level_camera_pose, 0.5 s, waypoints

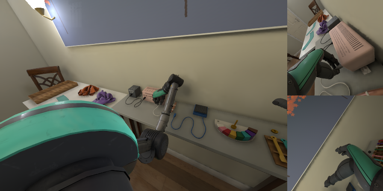R 317 148 158, -7 -16 99, 100 -4 6, 96, tips 15 -12 123, 21 106 124, 4 106 125, -13 107 122, -28 104 102. L 62 434 557, 0 100 2, 87 1 -48, 5, tips 15 -37 125, 24 -58 126, 6 -55 126, -10 -43 56, -22 -41 51. Base. Head 56 28. Camera 1301, -6 54 84, 99 12 0
R579537290493484599600496506096t500500500i500500500m500500500r500500500l500500500 L516608389500600502587501452005t500500500i500500500m500500500r500500500l500500500 B500500500 E500500

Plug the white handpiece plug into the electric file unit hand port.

L519609393500600502587501452000t502477491i498511496m500511495 B500500501
